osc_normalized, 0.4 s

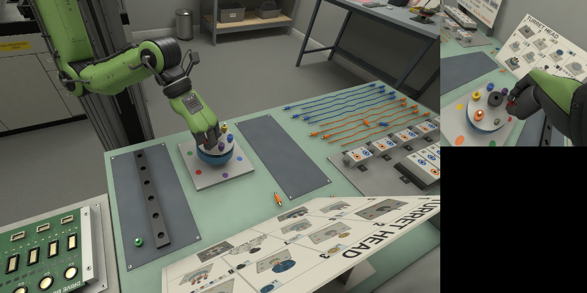R 486 -222 965, 5 10 -99, 92 -39 1, 8, tips 15 35 124, 24 58 125, 6 57 126, -10 43 56. Base. Camera 665 -560 1365, -26 62 -74, 90 43 5

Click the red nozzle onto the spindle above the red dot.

[0.000, 0.000, -0.038, 0.000, 0.000, 0.000, 1.00, 0.000, 0.000, 0.000, 0.000, 0.000, 0.000, 0.000, 0.000, 0.000, 0.000, 0.000, 0.000, 0.000, 0.000, 0.000]
